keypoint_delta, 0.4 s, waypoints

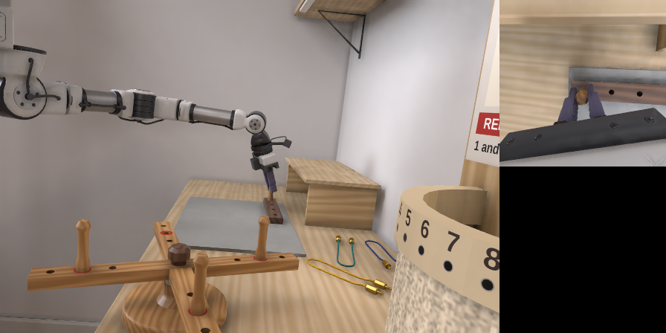R 97 261 1208, 33 94 10, 29 0 -96, 17. Base. Camera 331, 1 16 99, 100 -9 0

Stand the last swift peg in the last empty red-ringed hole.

R500460500505500484495500516
